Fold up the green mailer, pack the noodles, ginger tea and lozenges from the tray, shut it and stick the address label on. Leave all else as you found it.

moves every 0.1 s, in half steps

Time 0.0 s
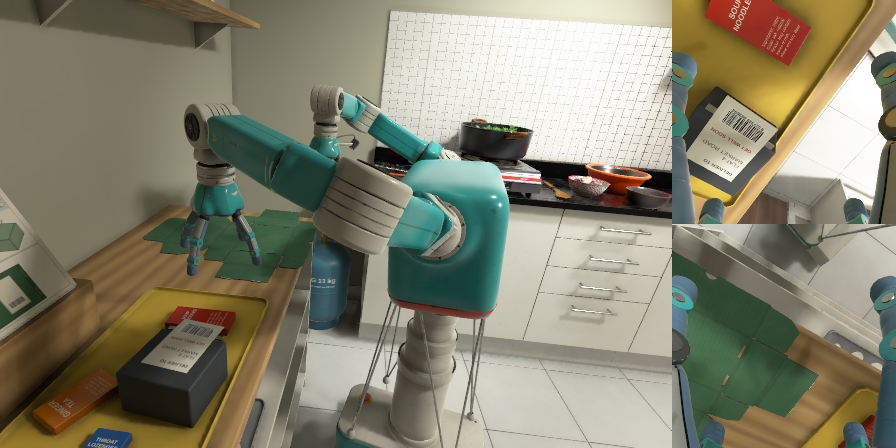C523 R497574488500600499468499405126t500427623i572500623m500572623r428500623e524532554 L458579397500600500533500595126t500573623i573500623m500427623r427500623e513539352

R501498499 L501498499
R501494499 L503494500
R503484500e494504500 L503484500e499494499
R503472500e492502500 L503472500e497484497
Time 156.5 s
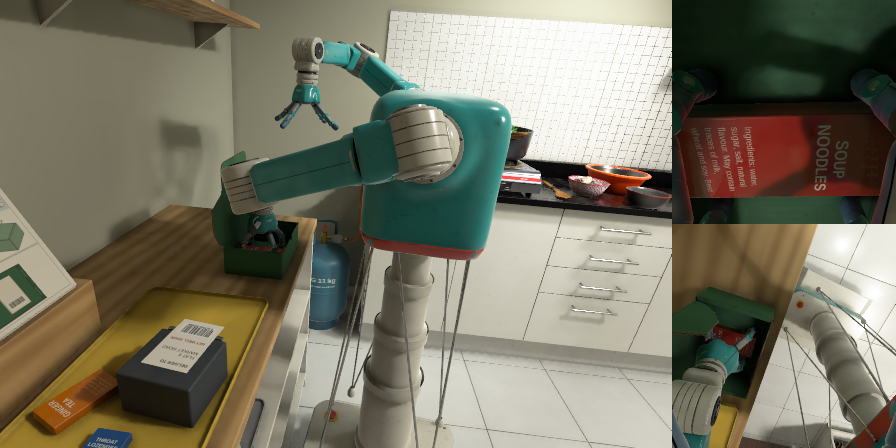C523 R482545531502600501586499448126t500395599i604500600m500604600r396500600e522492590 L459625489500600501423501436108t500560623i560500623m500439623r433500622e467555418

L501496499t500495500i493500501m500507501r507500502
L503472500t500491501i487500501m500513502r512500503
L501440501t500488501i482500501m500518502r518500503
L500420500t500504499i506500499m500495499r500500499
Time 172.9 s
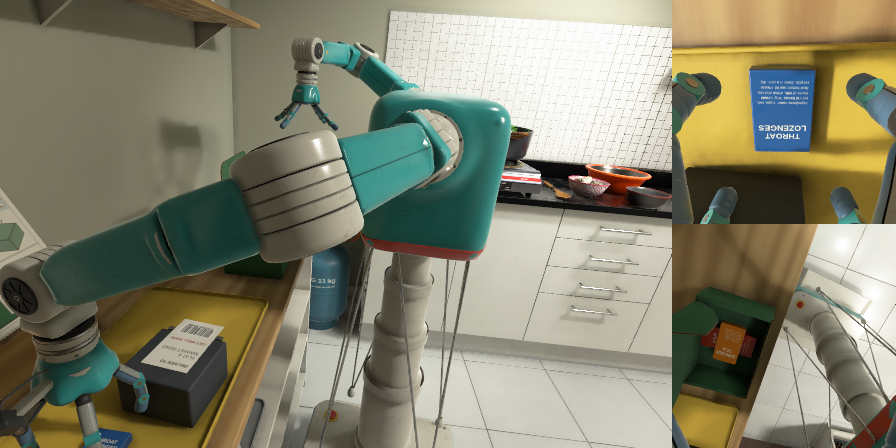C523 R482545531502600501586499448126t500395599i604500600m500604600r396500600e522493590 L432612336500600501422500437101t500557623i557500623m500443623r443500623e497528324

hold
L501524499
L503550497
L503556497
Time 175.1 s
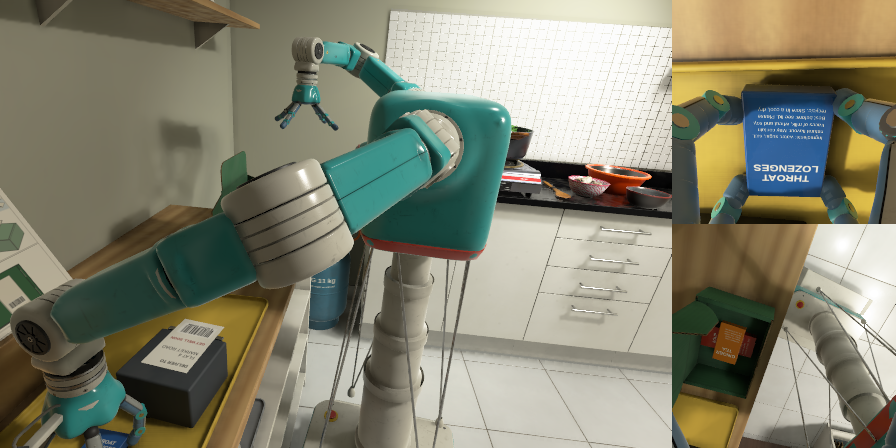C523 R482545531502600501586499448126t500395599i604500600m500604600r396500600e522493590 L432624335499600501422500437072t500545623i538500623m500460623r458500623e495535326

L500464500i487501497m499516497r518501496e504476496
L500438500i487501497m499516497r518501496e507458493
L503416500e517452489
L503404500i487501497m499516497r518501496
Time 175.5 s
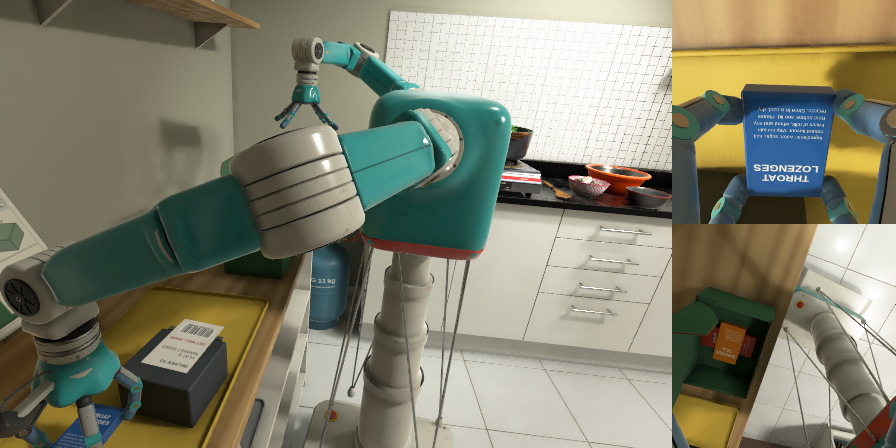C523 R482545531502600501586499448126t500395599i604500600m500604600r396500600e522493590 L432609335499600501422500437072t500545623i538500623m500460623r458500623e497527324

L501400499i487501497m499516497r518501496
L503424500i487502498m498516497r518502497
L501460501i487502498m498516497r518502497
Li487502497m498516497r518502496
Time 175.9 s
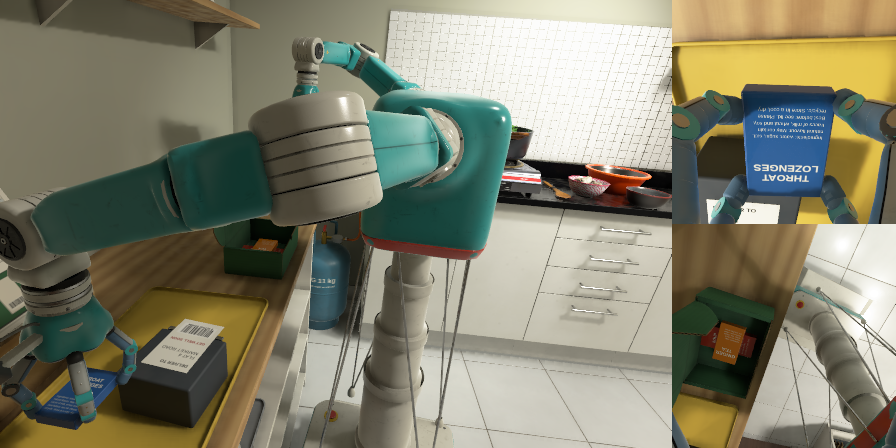C523 R482545531502600501586499448126t500395599i604500600m500604600r396500600e522492590 L432597335499600501422500437072t500545623i538500623m500460623r458500623e501520323

Li487502497m498516497r518502496
Li487502497m498516497r518502496
Li487502497m498516497r518502496
L503498506i487502497m498516497r518502496
L511498541i487502497m497516497r518502496
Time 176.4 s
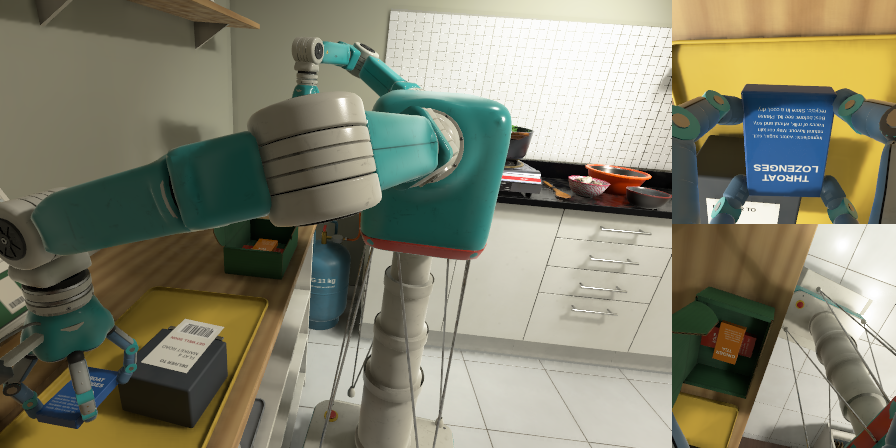C523 R482545531502600501586499448126t500395599i604500600m500604600r396500600e522492590 L433597337500600501422500437072t500545623i538500623m500460623r458500623e501520323

L521498581i487503497m497516497r518503496
L526496599i487503497m497516497r518503496
L526498601i487503497m497515497r518503496
L526498601i487503497m497515497r518503496
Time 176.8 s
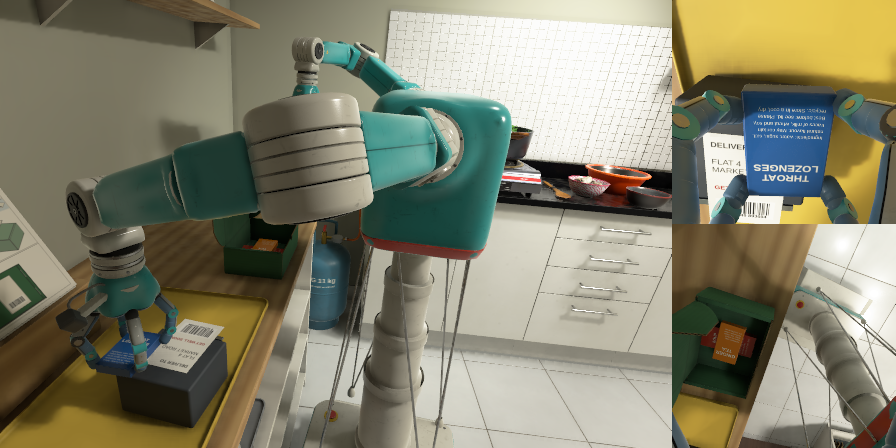C523 R482545531502600501586499448126t500395599i604500600m500604600r396500600e522492590 L438597358500600501422500437072t500545623i538500623m500460623r458500623e499520323

L526498601i488503497m497515497r518503496
L526498599500498500500i488503497m497515497r518503496
Re500502500 L527498600i488503497m497515497r518503496e461514523
L526498601i488503498m497515497r518503496
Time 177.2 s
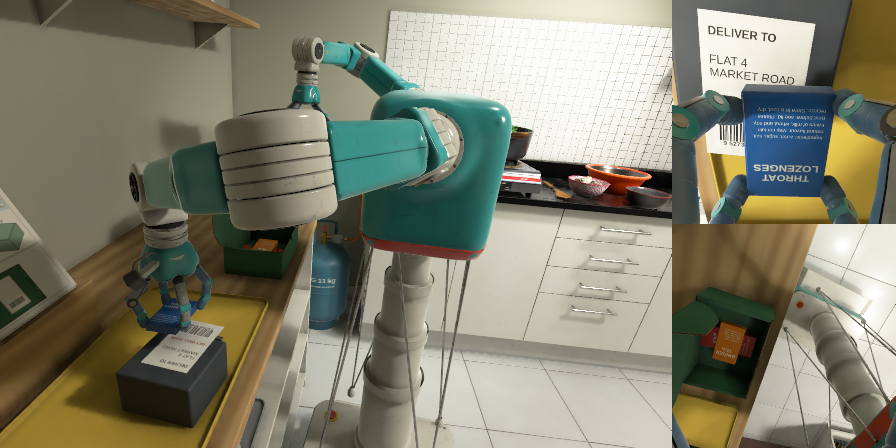C523 R482545531502600501586499448126t500395599i604500600m500604600r396500600e522493590 L444597378499600500423500437072t500545623i538500623m500460623r458500623e492523327

L526498601i488503498m497515497r518503496
L524498600i488503498m497515497r518503496
L526498599i488503497m497515497r518503496
L527498600i488503497m496515497r518503496
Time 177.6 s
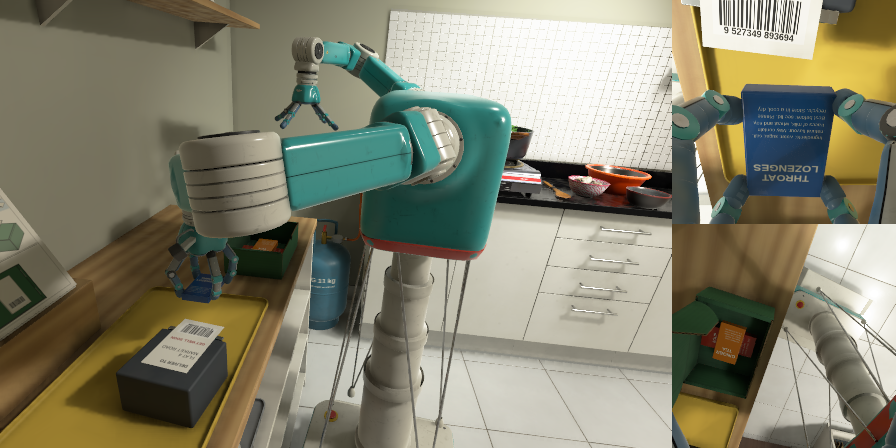C523 R482545531502600501586499448126t500395599i604500600m500604600r396500600e522493590 L450597402500600500423500437072t500545623i538500623m500460623r458500623e481530336

L527500603t500491499i488503498m496515497r518503496
L526500601i488503498m496514497r518503496e443524574
L526498601i488503498m496514497r518503496
L526496599i488503498m496514497r518503496
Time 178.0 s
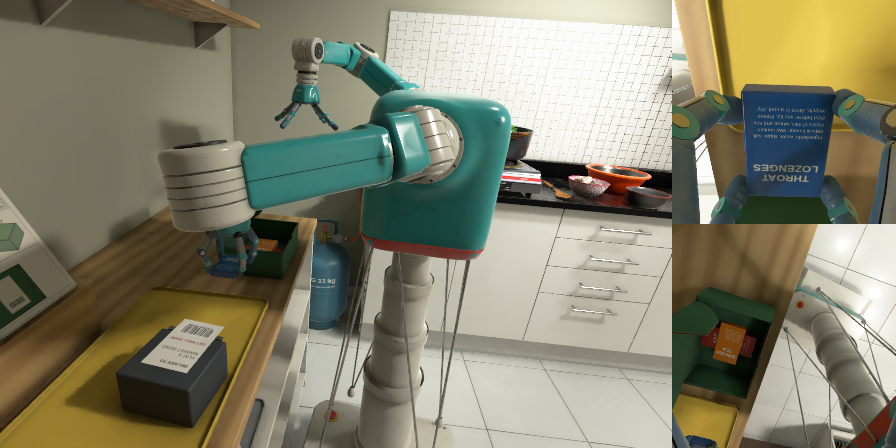C523 R482545531502600501586499448126t500395599i604500600m500604600r396500600e522493590 L456598425500600500423500437072t500545623i538500623m500459623r459500623e469535351

L526498601i488504498m496514497r518503496
L524498603i488504498m496514497r518504496
L521498603i488504498m496514497r518504496
L517498601i488504498m496514497r518504496
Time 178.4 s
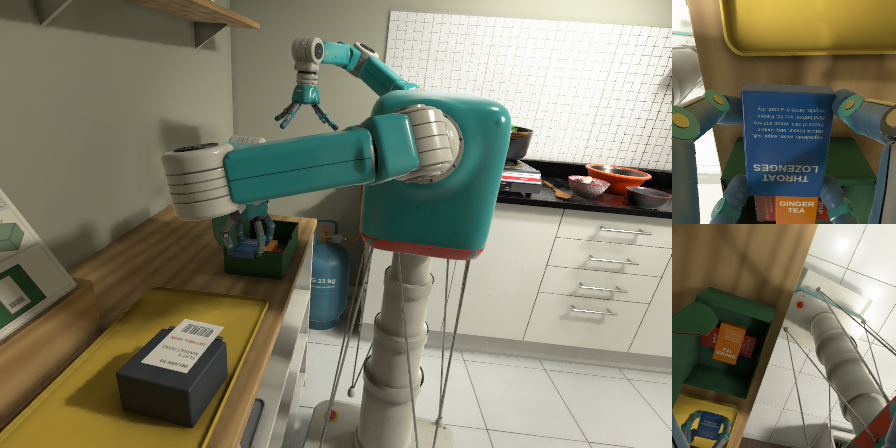C523 R482545531502600501586499448126t500395599i604500600m500604600r396500600e522493590 L460598447500600500423501437072t500545623i538500623m500459623r459500623e461540372

L510496602500500503500i488504498m496514497r518504496
L506494604i489504498m496514497r518504496
L502494602i489504498m496514497r518504496
L500496603i489504498m496514497r518504496
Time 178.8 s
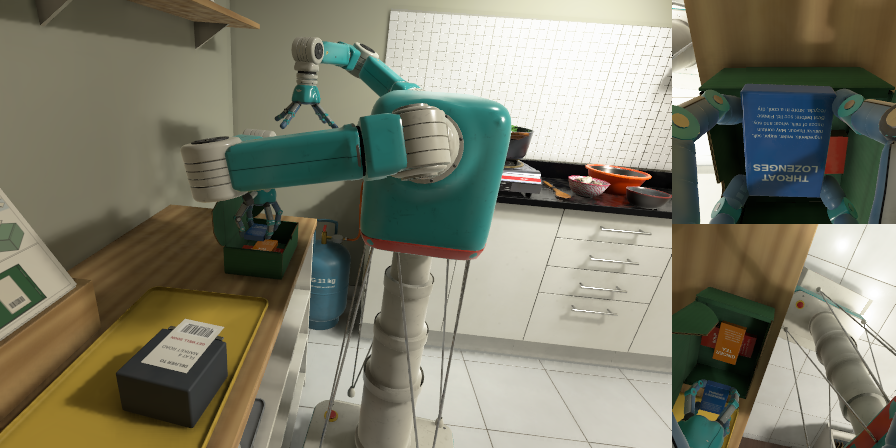C523 R482545531502600501586499448126t500395599i604500600m500604600r396500600e522493590 L461597467500600500423500437072t500545623i539500623m500459623r459500623e458542395

L500500600i489504498m496514497r518504496
L501516589i489504498m496514497r518504496
L500538571i489504498m496514497r518504496
L500562541i489504498m495514497r518504496
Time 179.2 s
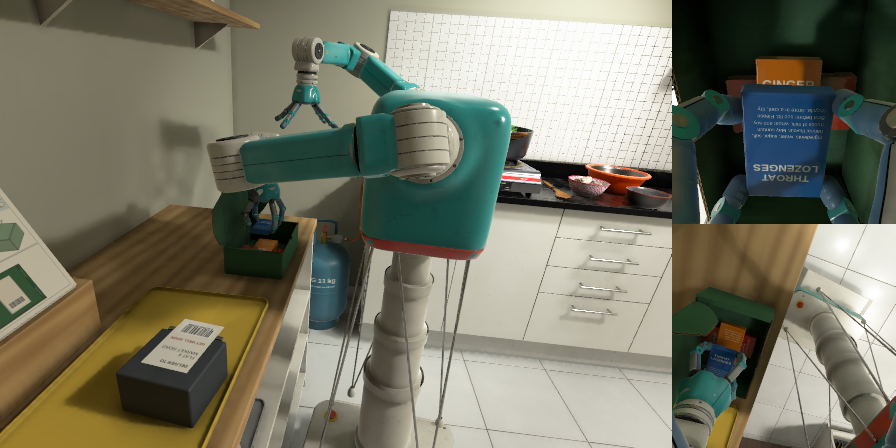C523 R482545531502600501586499448126t500395599i604500600m500604600r396500600e522493590 L461604488500600500423500437072t500545623i539500623m500459623r459500623e462544414

L501574513i489504498m495514498r518504496
L501560501i489504498m495514498r518504496
L503540500i489504498m495514498r518504496
L501518499i489504498m495514497r518504496
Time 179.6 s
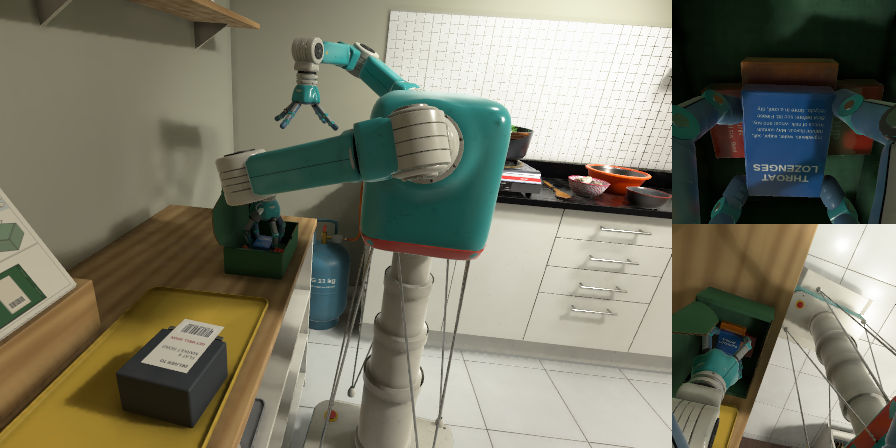C523 R482545531502600501586499448126t500395599i604500600m500604600r396500600e522493590 L461616489500600500423500436072t500545623i539500623m500459623r459500623e465551417

L501504499500498500500i489504498m495514497r518504496
Li489504498m495514497r518504496
L501498499500500500500i489504498m495513498r518504496
Rt500502503i496500504m500496504r504500504 Lt500493500i492503499m497510499r513503498
